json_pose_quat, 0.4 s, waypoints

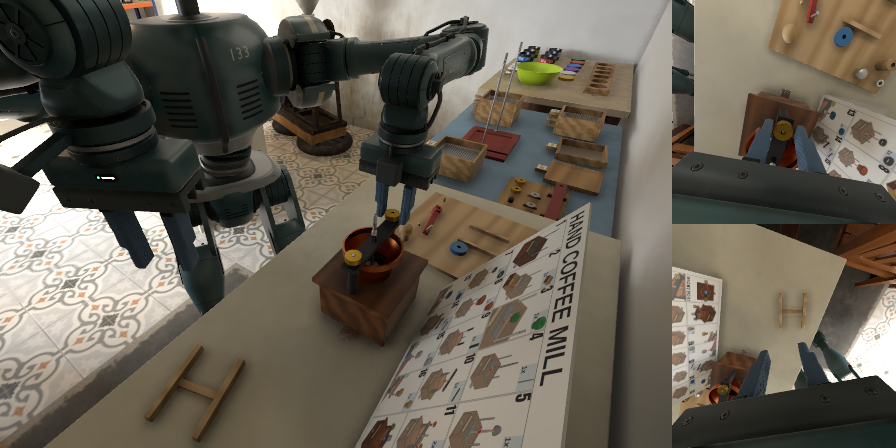R 496 -118 273, 0 -1 -100, -50 -86 1, 40. L 430 212 179, -1 0 -100, 85 53 -1, 31. Base. Camera 804 -62 512, -72 32 -62, 42 91 -2
{"right": {"position": [0.496, -0.118, 0.273], "rotation": [0.003, 0.966, -0.260, 0.000], "gripper": 0.040}, "left": {"position": [0.430, 0.212, 0.179], "rotation": [0.004, -0.484, -0.875, 0.002], "gripper": 0.031}, "base": [0.000, 0.000, 0.000]}

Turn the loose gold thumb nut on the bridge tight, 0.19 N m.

{"left": {"position": [0.430, 0.212, 0.178], "rotation": [0.006, -0.041, -0.999, 0.001]}}
